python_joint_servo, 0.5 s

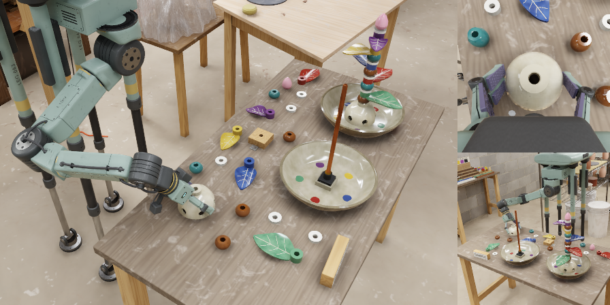R joints 99 67 -85 115 102 -86 -59, 601 -153 32, 16 56 -81, 96 -27 0, 100. Torso joints 597. Base. Camera 1155 -851 998, -40 63 -67, 84 55 0
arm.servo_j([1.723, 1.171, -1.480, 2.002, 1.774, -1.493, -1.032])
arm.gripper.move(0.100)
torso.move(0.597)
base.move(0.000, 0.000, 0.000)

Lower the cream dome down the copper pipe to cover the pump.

arm.servo_j([1.557, 1.278, -1.328, 2.014, 1.857, -1.442, -0.765])
arm.gripper.move(0.091)
